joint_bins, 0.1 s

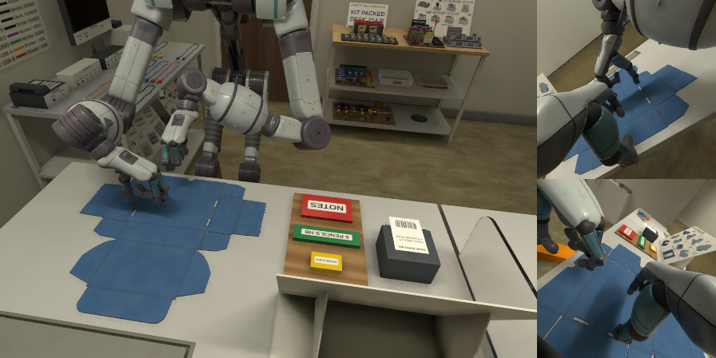R joints 58 17 -21 95 61 -97 -53, 696 -63 53, 0 1 -100, 3 100 1, 50, tips 21 10 154, 22 106 155, 8 55 93. L joints 51 21 -57 130 -6 -103 58, 536 -36 61, 10 1 -99, -99 0 -10, 26, tips 24 -26 134, 25 -90 135, 8 -55 93. Torso joints 433. Base. Camera 1353 363 681, -79 -11 -61, -16 99 3

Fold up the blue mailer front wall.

128 128 128 128 128 128 128 108 128 128 128 128 128 128 128 128 128 127 129 128 128 128 129 128 56 128 128 128 128 128 128 128 128 128 128 128 128 128
